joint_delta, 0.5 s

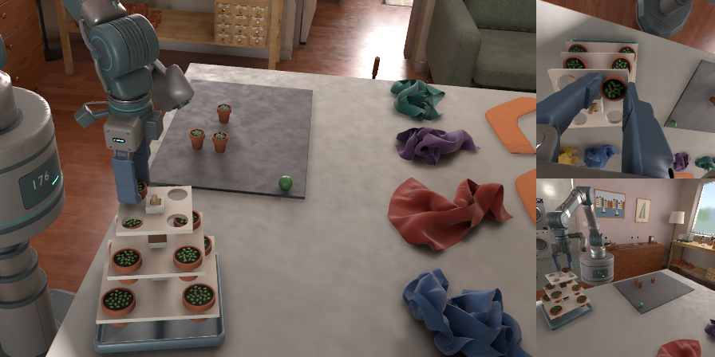R joints 26 28 91 3 63 -36, 546 -233 1091, -2 7 -100, -14 99 7, 37. Torso joints 225. Base. Camera 960 -966 1679, -21 79 -57, 96 29 5

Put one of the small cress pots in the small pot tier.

R500501503501495499512
